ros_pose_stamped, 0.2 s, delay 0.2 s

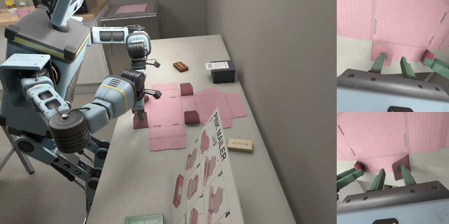R 415 -185 900, -1 35 -94, 1 -94 -35, 44. L 413 -42 898, 0 -34 -94, 1 -94 34, 44. Base. Camera 557 -1116 1537, -3 82 -57, 100 -3 -9
right_pose: {position: {x: 0.4145, y: -0.1852, z: 0.9001}, orientation: {x: -0.984, y: -0.004, z: 0.003, w: 0.176}}
right_gripper: {position: 0.0438}
left_pose: {position: {x: 0.4132, y: -0.0418, z: 0.8982}, orientation: {x: 0.985, y: 0.007, z: 0.001, w: 0.173}}
left_gripper: {position: 0.0436}
base: {forward: 0.0000, left: 0.0000, turn_left: 0.000}

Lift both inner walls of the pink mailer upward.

right_pose: {position: {x: 0.4234, y: -0.2185, z: 0.9425}, orientation: {x: -0.987, y: -0.007, z: 0.004, w: 0.159}}
right_gripper: {position: 0.0798}
left_pose: {position: {x: 0.4218, y: -0.0090, z: 0.9415}, orientation: {x: 0.988, y: 0.007, z: 0.002, w: 0.155}}
left_gripper: {position: 0.0796}
base: {forward: 0.0001, left: -0.0001, turn_left: 0.000}
